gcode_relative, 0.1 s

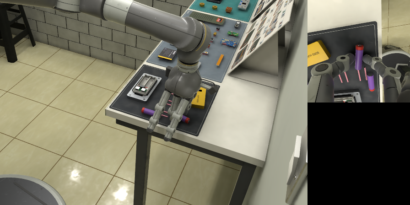R 467 -504 24, 2 0 -100, -100 1 -2, 18, tips 0 -22 176, 30 125 157, 0 19 178, -30 125 157. Camera -306 -854 751, 67 39 -63, 55 -83 7

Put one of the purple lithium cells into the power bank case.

G91 G1 X0.0 Y0.0 Z0.0 A0.0 B0.0 C0.0 S0.5
M100 (thumb) 0.0 1.6 0.1
M100 (middle) 0.0 -1.7 0.0
